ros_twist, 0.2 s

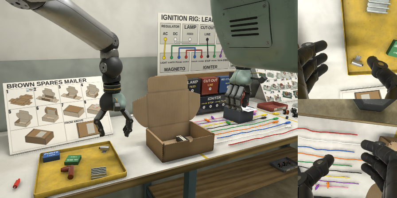R 374 -233 178, -1 0 -100, -18 98 0, 45, tips 0 -32 145, 23 31 147, 0 31 147, -23 31 147. L 469 267 115, 1 0 -100, 16 99 0, 67, tips 0 43 145, 23 -41 146, 0 -42 147, -23 -42 146. Base. Camera -224 429 416, 89 -38 -25, -40 -92 -1

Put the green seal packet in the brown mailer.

right_twist: {linear: {x: 0.000, y: 0.000, z: 0.000}, angular: {x: 0.00, y: 0.00, z: 0.00}}
right_gripper: {position: 0.045}
right_thumb: {thumb_x: 0.000, thumb_y: 0.000, thumb_z: 0.000}
right_index: {index_x: 0.000, index_y: 0.000, index_z: 0.000}
right_middle: {middle_x: 0.000, middle_y: 0.000, middle_z: 0.000}
right_ring: {ring_x: 0.000, ring_y: 0.000, ring_z: 0.000}
left_twist: {linear: {x: 0.072, y: 0.266, z: -0.024}, angular: {x: 0.00, y: 0.01, z: -0.30}}
left_gripper: {position: 0.068}
left_thumb: {thumb_x: 0.000, thumb_y: 0.000, thumb_z: 0.000}
left_index: {index_x: 0.000, index_y: 0.000, index_z: 0.000}
left_middle: {middle_x: 0.000, middle_y: 0.000, middle_z: 0.000}
left_ring: {ring_x: 0.000, ring_y: 0.000, ring_z: 0.000}
cmd_vel: {linear: {x: 0.000, y: 0.000}, angular: {z: 0.00}}
